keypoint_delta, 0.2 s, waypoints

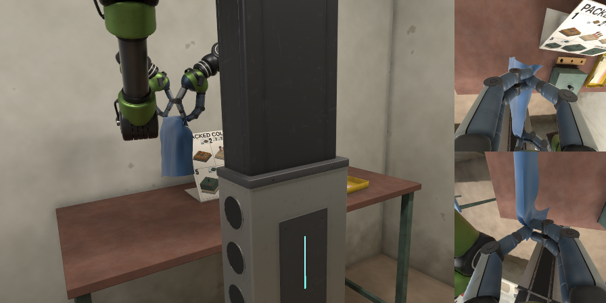R -136 98 1073, -29 94 -18, 79 34 51, 0, tips 0 -7 143, 12 8 145, -12 7 144. L -236 99 1240, 15 98 9, 84 -17 51, 0, tips 0 2 141, 12 -4 144, -12 -3 144. Base. Camera 474, -1 20 98, 100 4 0

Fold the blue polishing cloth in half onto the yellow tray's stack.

R505499498499500501499500501t500513494i500489495m500490496 L505498498503500503495501499t500491495i500508496m500507496 B497472500
